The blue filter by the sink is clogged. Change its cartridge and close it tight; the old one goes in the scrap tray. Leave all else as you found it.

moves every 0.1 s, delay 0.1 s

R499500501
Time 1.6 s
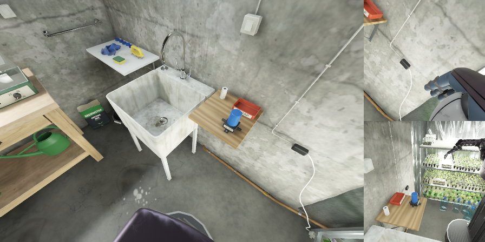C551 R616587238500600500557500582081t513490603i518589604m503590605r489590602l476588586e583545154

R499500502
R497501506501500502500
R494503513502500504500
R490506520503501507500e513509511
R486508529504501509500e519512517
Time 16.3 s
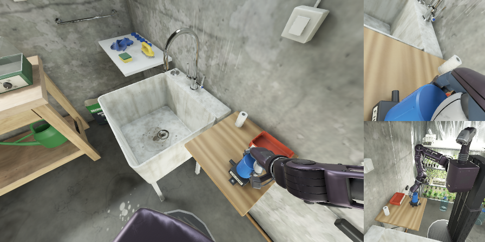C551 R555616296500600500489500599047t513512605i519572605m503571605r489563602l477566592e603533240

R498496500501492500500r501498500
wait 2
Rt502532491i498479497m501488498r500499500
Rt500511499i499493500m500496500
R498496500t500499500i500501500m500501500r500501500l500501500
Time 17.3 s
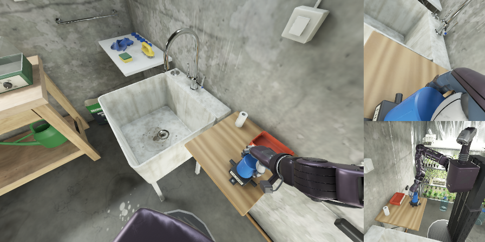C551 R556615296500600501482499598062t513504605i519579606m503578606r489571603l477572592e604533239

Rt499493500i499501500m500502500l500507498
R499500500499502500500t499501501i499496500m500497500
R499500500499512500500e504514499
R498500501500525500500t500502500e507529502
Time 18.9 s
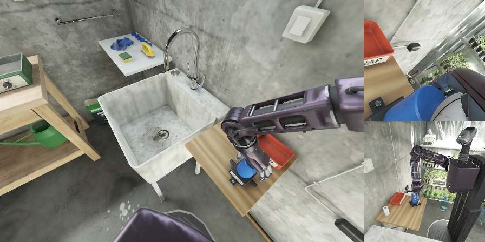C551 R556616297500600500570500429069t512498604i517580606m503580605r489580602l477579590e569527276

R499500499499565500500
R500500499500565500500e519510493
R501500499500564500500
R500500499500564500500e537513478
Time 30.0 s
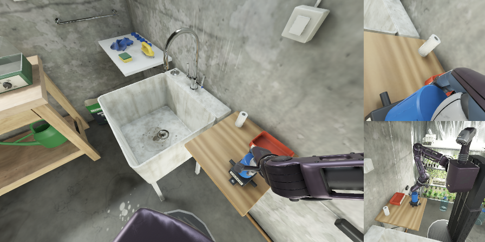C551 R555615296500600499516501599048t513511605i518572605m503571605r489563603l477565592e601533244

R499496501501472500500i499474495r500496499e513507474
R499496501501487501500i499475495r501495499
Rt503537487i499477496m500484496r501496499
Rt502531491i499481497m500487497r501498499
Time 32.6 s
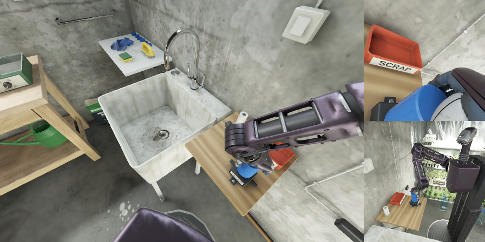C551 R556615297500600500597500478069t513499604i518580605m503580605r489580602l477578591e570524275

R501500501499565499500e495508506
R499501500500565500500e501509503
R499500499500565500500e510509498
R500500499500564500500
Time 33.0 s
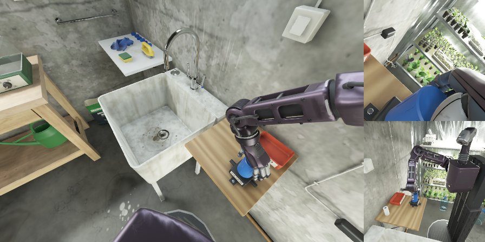C551 R556615297500600500543500410069t513499604i518580605m503580605r489580602l477578591e570528276

R500500499500564500500
R501500499500565500500e540515477
R500500499500565500500e548519468
R500501498500565501500
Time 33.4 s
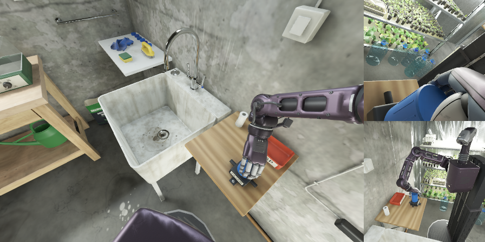C551 R556615297501600500457500410069t513499604i518580605m503580605r489580602l477578591e584534268

R499501498500565500500e546515454
R499500498500562500500e543517450
R498499498500551500500e533513456
R498499499500538501500t500506500i500492500m500494500r500494500l500495501
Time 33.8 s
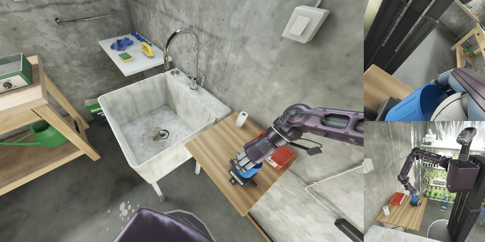C551 R556616297500600500403500475069t513499604i518580605m503580605r489580602l477578591e600539251

R497499500500521500500t500512500i500486500m500488500r500488500l500490501
Rt500512500i500487500m500488500r500488500l499495500
Rt500502500i500499500m500497500r500495500l499498499
Rt500509500i499495500r500498500
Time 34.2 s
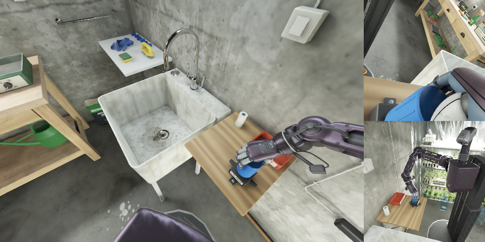C551 R556616296500600499400500501050t513507604i518570605m503570605r489568602l477569592e602538247

Rt501527496i499486499m500496499
Rt503541488i499477496m500490498
Ri499476496
R498499500500498500500t503540486i499472494m501485497r500495500l500495500
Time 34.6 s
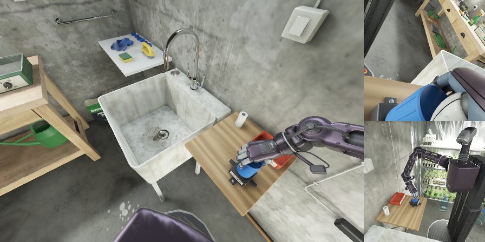C551 R556616296500600500400500501047t513511605i518571605m503571605r489568602l477570592e601539247

R498499500500488500500i499471494
R498500501500475500500
R498500501500458500500t502536488i500475495m501486497r500495499
R499500501501444500500t501531491i500479496m501489498
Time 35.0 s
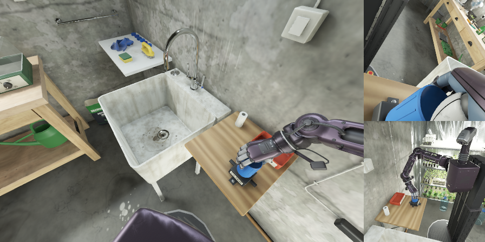C551 R556616297500600500402500479047t514511605i517571605m503571605r489565602l477565592e599541253

R498500501501436500500t500525495i500482498m501492499r500497499e471503540
R498500501500434500500t499521496i499485498r501498500e458484544
R498500501500434499500t499519497i499486499r501499500e445467545
R498500501500434499500t499518497i499485498m500493499e441463538
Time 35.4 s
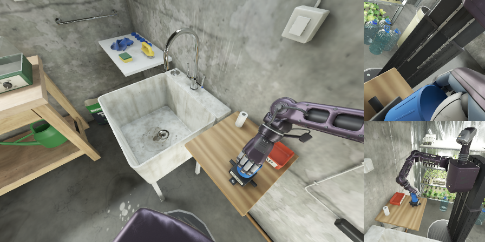C551 R556616297499600500452500412048t514510605i518570605m503571605r489563602l477565592e584536269

R498499500500434499500t499524495i499482498m500491499e450470526
R498499500500434499500t501536489i499475495m500488498r500497500
R498500500500433500500t501541486i499473494m500486497r500496499
R498500500500433500500t502543485i499471494m501485497l500498500e491491501
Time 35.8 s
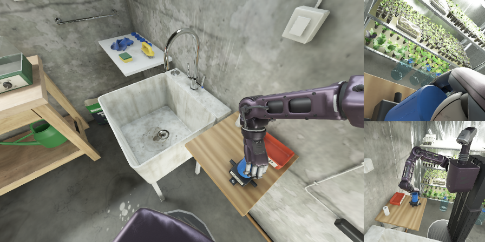C551 R556616297500600500538500407047t514510605i518570605m503570605r489563602l477565592e569527276

R498500499501434500500t502542485i499471493r501496499e501493496
R498500499501434500500t501539487i498473494m501486497r501497500
R498500500501434500500t500533490i498478496m500488498r501498500
R498500500500434500500t499527494i499482498m500491499r500499500
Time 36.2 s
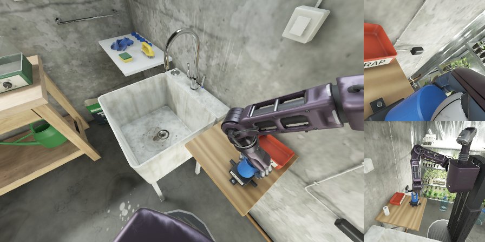C551 R556615297500600500596500473047t514510605i518570605m503570605r489563602l477563592e569523275

R498500499500435500500t499522496i499484498m500492499
R498500498500435501500t499519497i499486498m501493499e532496476
R499499499500435501500t499517498i499487499m501492499r501499500e553510464
R499499498500435501500t500520497i499484498e564521451
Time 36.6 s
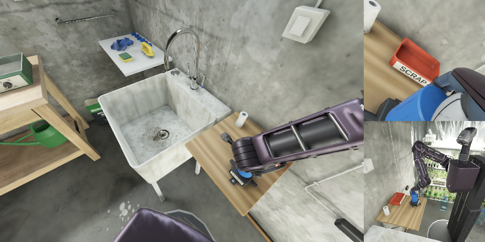C551 R556615296500600500581500558048t512510605i518570605m503571605r489563602l477563592e581521265

R499498498500435501500t502530493i499479497m500489498r501498500e567530437
R499497498501437500500t504542486i499474494m500486497r500496499e558532432
R500497498501448500500t504543484i499472493m500485496e540524444
R501497499501462500500e521512463
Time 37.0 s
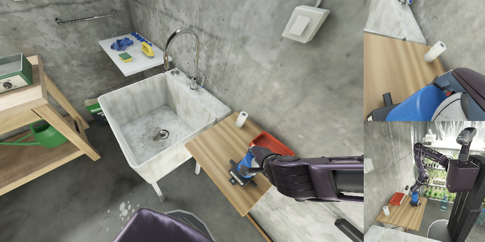C551 R555614296500600500507500600047t512510605i518570605m503570605r489563602l477563592e602531242

R500498501500480501500t504540486i499473494m501485497
Rt503536490i498477496m501487498
Rt502529493i498481497m501490498r501498500
Rt502521496i498485498m500493499r501499500
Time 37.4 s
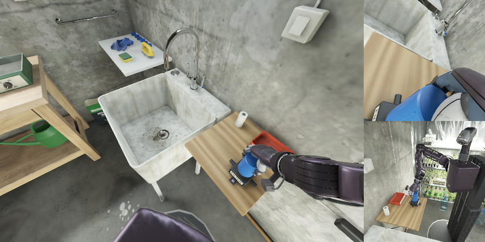C551 R556614296500600500481500598047t512510605i518569606m503570605r489563602l477563592e604532238

Rt502516498i499488499m500494499r501500500
R499493500t502522496i499484498m500492499r500499500
R499482500500501500500t502527494i499482497m500490498e500492491
R498468500500502500500t502528494r500498500e501487484
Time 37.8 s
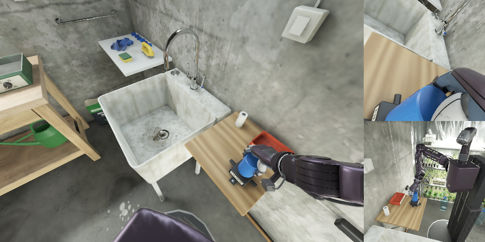C551 R556612296500600500482500598048t513509604i518569606m503570605r489563602l477563592e604530237

R498455500500503500500e501484478
R494453506t501528494e496480487
R487460516
R478475528500499500500
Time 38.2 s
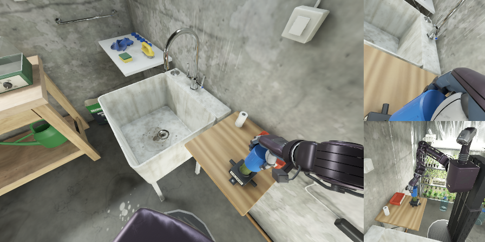C551 R555596298500600500485500599046t514509604i518566605m502570605r489565603l477563592e602523233

R472491538500498500500t500528494i499487498
R469504543500497500500
R469514542500496500500
R473525535501496500500e479517545
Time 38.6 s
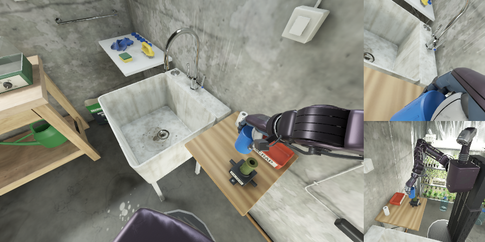C551 R544593312500600499482501598046t514509604i518566605m502570605r489565603l477563592e594522250

R480538526501497500500e487528537
R488548515
R495553506t499528494m502491498r502495499
R499550501
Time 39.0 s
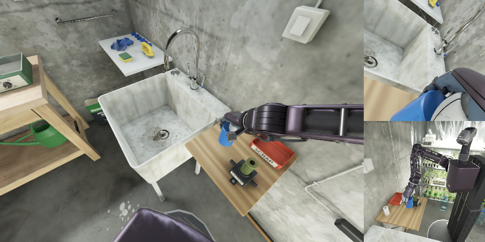C551 R538608321500600500478500598046t514509604i518566605m502570605r489565603l477563592e591535262

R500542499
R499532499
R499523499
R499514499
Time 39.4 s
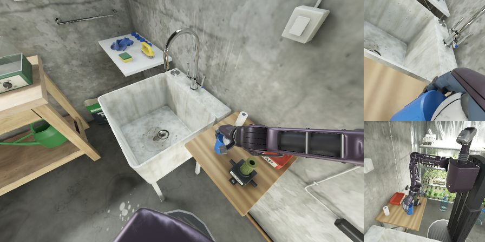C551 R538624322500600500478500598046t513509604i518566605m503570605r489566603l477563592e591548265

hold
hold
hold
hold
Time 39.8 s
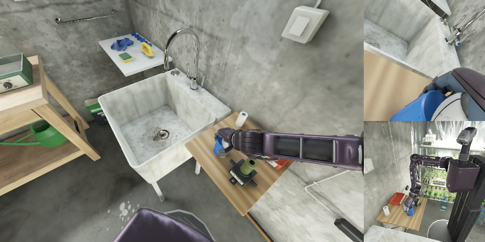C551 R538626322500600501478499598046t513509604i518566605m503570605r489566603l477563592e592549265

R499502500t499514498i499494499m500495499r500498500
Rt501500500i500499500m500499500r500499500
Rt500498500i500502500m500502500r500502500l500502500
Rt500497500i500504500m500504500r500505500l500505500
Rt500491500i500512500m500511500r501511500l500512500
Rt500490500i499512500r500513499l500515498
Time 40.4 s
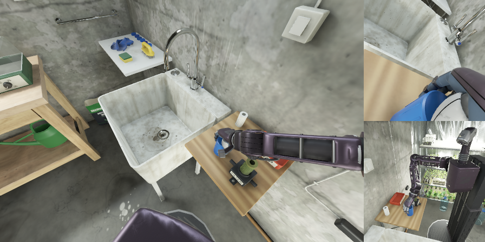C551 R538627321500600500478500598053t513506604i519569605m503573605r489569603l476567592e591550265

Rt500494500i499508500m500504500r500508499
Rt500499500
Rt500502500
hold
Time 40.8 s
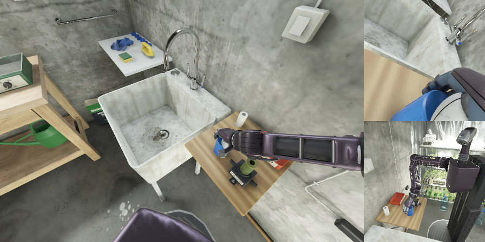C551 R538627321500600500478500598067t513499604i518579605m503579605r489579602l476580590e591550265

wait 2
R499488500t500498500i500501500m500502500r500502500l500502499
R498474500500500499500
R498460500i500501500e497462496
R500453497
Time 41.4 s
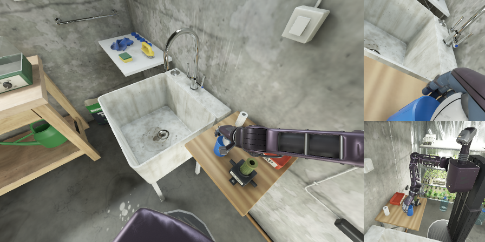C551 R538618321500600500478500598070t513498604i518580605m503581605r489581602l476582589e591542264

R507454488500502500500
R516463477500505500500t500506500i500495500m500495500r500494500l501493503
R524478465500507500500
R528492459499508500500i500495500m500495500r500494500l500498501
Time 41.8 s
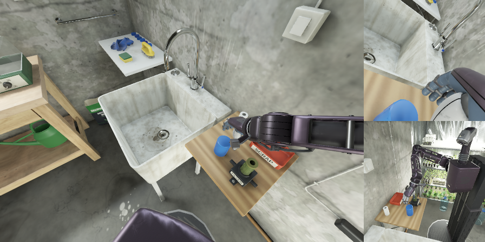C551 R544604314500600501484499599063t513502604i518577605m503577605r489577602l477577591e596530253

R529501457499508500500i500499500m500499500r500497500l500498501e524501457
R528507460499508500500t500508500i500496500m500498500e522506458
R520519471500506500500t500502500i500498500m500497500e517518472
R511531484t500508500i500495500e513533487
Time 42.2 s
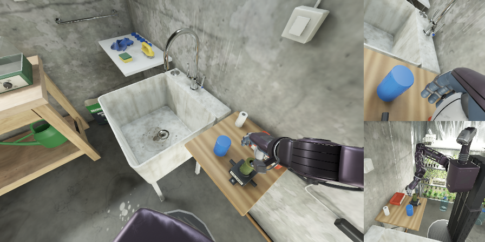C551 R554606299500600501494499600054t513507604i518573605m503574605r489574602l477575592e604533238

R503534494499501499500t500498500i500499500e510537498
R500528499i500501500e506532501
R499516500e502517502
Ri500501500
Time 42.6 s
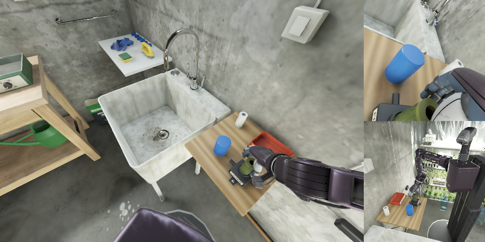C551 R555617297500600500495500600054t513506605i518573605m503573605r489574602l477575592e607545238

hold
Rt500506500i500494500m500494500r500494500l500495500
Rt500512500i500488500m500488500r500488500l500489500
Rt500512500i500488500m500488500r500488500l500490500
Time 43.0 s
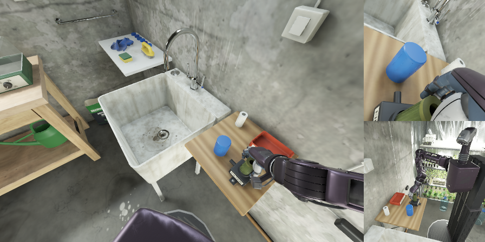C551 R555617297500600500495500600044t513511605i518567606m503567605r489568602l477569592e607545238

Rt500507500i500496500m500493500
Rt500505499i500497499m500499499r500494500l500495500
Rt500512497i500494499m500497499r500495500l500495500
Rt500511498
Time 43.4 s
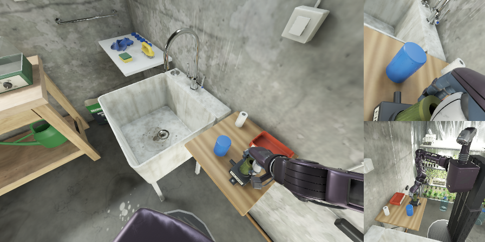C551 R555617297500600500495500600030t513519604i518561605m503562605r489558602l477561592e607545238

Rt501511498i500493499m500495499
Rt501511498
Rt501514497i499491498m501493499r500498500l500497500
Ri499490498
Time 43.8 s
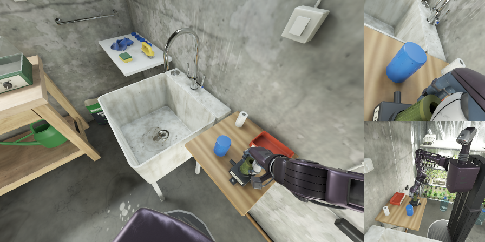C551 R555617297500600500495500600029t513519604i518560605m503561605r489556602l477558592e607545238

Rr500498500
R499494500t501515496
R499483500
R501472502
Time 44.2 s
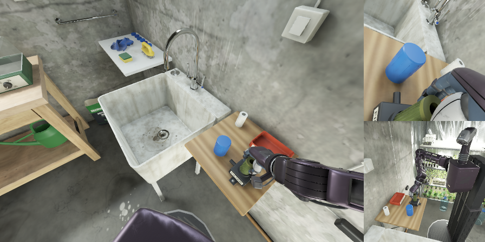C551 R555615297500600500495500600028t513519604i517560605m503561606r489554602l477556592e607543237

R506467506500501500500
R516473512
R528486521500502500500
R538498528500502500500e499492496
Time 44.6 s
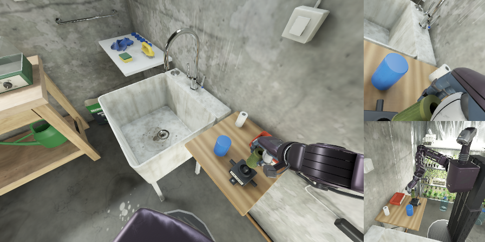C551 R562605301500600500496500600028t513519604i517560605m503561606r489554602l477556592e606535234

R543503531500503500500t501517496i500489498m500493498e500501500
R545503533501503500500t502519495i500488497m500492497e501507502
R544503532500503500500t502521494i500487497m500491497e501508505
R541511529e499509511
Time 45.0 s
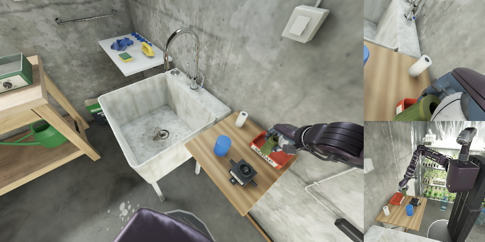C551 R579606314500600500500500600028t513519604i518560605m503560605r489554602l477556592e606536235

R534524525500502499500m501492498e498515517
R523535517e499522516
R510539508e500525512
R502536501e501523506
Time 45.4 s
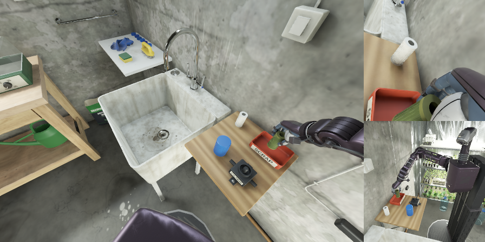C551 R590618321500600499502501600028t513519604i519559606m503560606r489554602l477556592e605543240

R498527499e501519503
R498515499e500511503
hold
hold
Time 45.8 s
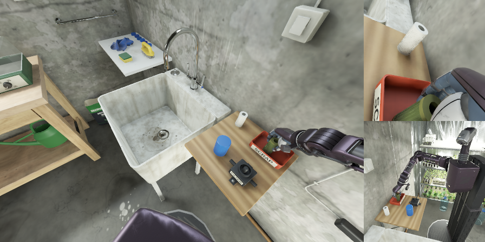C551 R590625321500600500502500600028t513519604i519559605m503560606r489554602l477556592e605548242

hold
hold
Rt501511498i499494499m500496499
Rt499500500i500499500m500499500
Rt500498500i500502500m500502500r500502500l500502500
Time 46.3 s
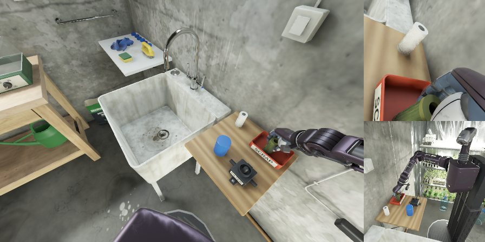C551 R590625321500600500502500600029t513518605i518560606m503561606r489554602l477556592e605548242

Rt500496500i500504500m500504500r500505500l500505500
Rt500491500i500511500m500511500r500514500l500515500
Rt500491500m500509500r500514500l500513500
Rt500494500i499506500m500505500
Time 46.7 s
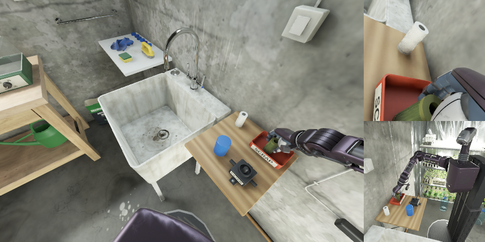C551 R590625321500600500502500600047t513510605i519569606m503570606r489566602l477569592e605548242

Rt500498500l500503499
hold
Rr500501500
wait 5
R499499500
hold
hold
R498488499t500498500i500502500m500502500r500503500l501501501
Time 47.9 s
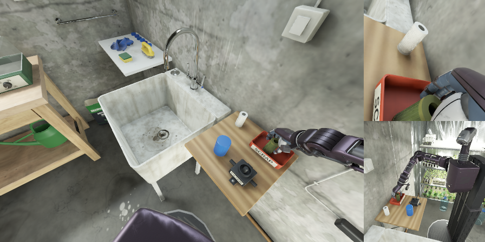C551 R590625321500600500502500600050t513508605i518571606m503571606r489571602l477572591e605548242

R498475500
R495461504501500499500t500498500
R490458510500500498500l500501500
R480469523500498495500
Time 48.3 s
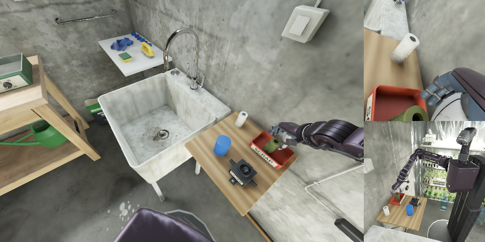C551 R588613323502600500502500600054t513506605i518573606m503572606r489573602l477573592e605540241

R471484536500497492500
R466497543500496490500e473495547
R465501544500496490500
R465502543501496490500
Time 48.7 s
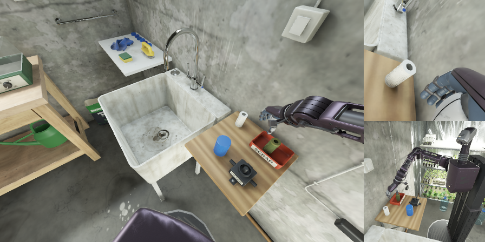C551 R577610338513599500497500600054t513506605i518573606m503572606r489573602l477574592e595538257

R466502542501496490500e466512542
R471501536501497491500e471514532
R477501528501497494500e476513525
R486500516501498496500
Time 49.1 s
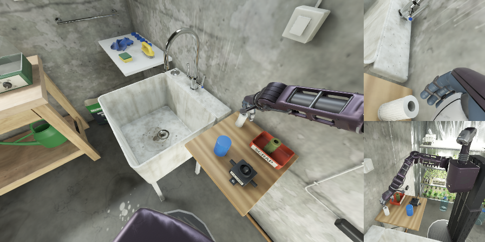C551 R566610353525597501493500600054t513506605i518573606m503572606r489573602l477574592e583542271

hold
hold
hold
hold
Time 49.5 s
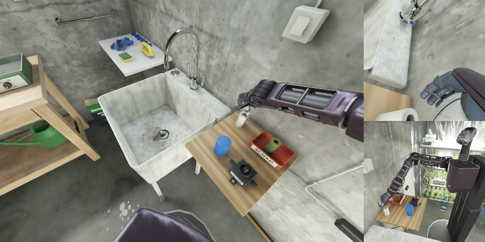C551 R565610354526597502492500600054t513506605i518573606m503572606r489573602l477574592e581542273

R504509504
R508518508
R509528509
R507531507
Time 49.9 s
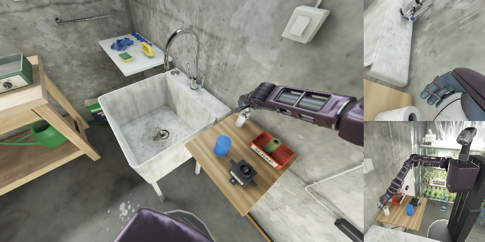C551 R568616357526597502492500600054t513506605i518573606m503572606r489573602l477574592e580548274

R503530504
R500524501500500500500
R498514499
R499505499
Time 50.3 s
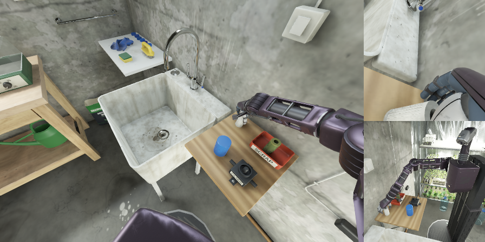C551 R569626358526597502492500600054t513506605i518573606m503572606r489573602l477574592e579555276

hold
Rt500506500i500496500m500494500r500494500l500496500
Rt500512500i500490500m500488500r500488500l500489500
Ri500490500m500488500r500488500
Rt500510500i500489500m500494500r500493500l500491499
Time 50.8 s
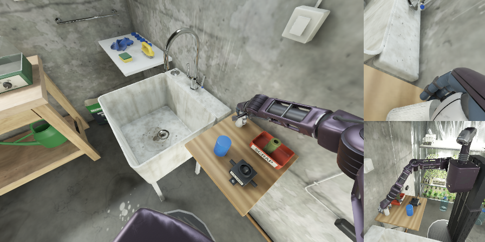C551 R569626358526597502492500600039t513514605i518566606m503564606r489565602l477566592e579555276

Rt500503500m500495500r500495500l500497500
Ri500497499m500497499r500493500l500493500
Rt501510497i500494498m500495498
Rt502520494i500491497m500495497
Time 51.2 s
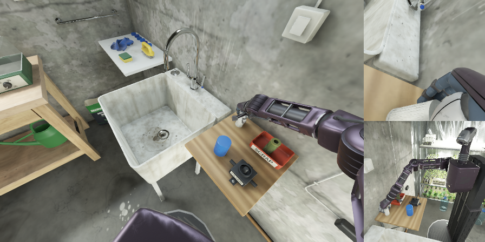C551 R569626358526597502492500600031t513516605i518560606m503559606r489557602l477558592e579555276

Rt502523493i500490497m500494498
Ri499488497m501492498r500498500l500498500
Ri499487497
Rt500513497i499490498m501493498l500499500
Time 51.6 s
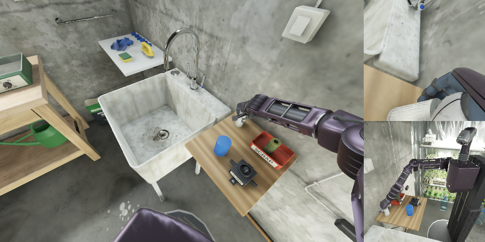C551 R569626358526597502492500600028t513520604i518560605m503560605r489553602l477555592e579555276

Rm500493498
hold
R499493499
R498482499
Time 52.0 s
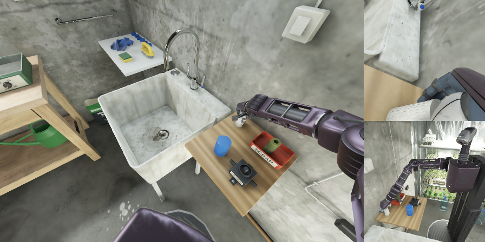C551 R569626358526597502492500600028t513519604i517560605m503559605r489553602l477554592e579554276

R497468498
R496456497
R494452489
R492457476
